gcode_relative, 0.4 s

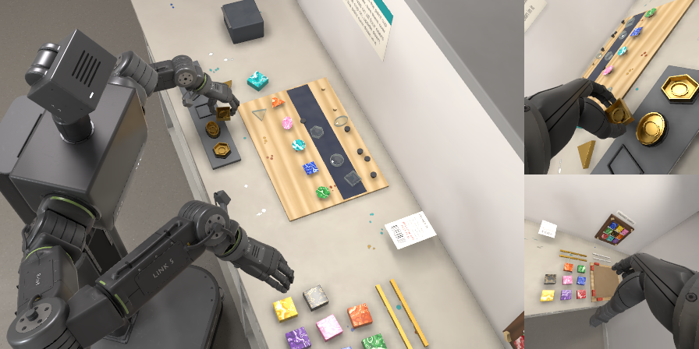R 473 -165 449, 0 0 -100, 100 0 0, 81, tips 13 -10 103, 18 89 104, 3 90 105, -11 90 102, -24 88 86. L 190 455 68, 1 0 -100, -96 -29 -1, 38, tips 13 -14 104, 20 -64 105, 6 -64 105, -9 -36 47, -18 -35 43. Base. Camera 598 -602 1531, -14 51 -85, 97 24 -2

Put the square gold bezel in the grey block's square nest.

T1 G91 G1 X-0.3 Y-0.3 Z0.1
T2 G91 G1 X-42.7 Y17.6 Z-2.5 A0.0 B-0.1 C12.8 S23.1
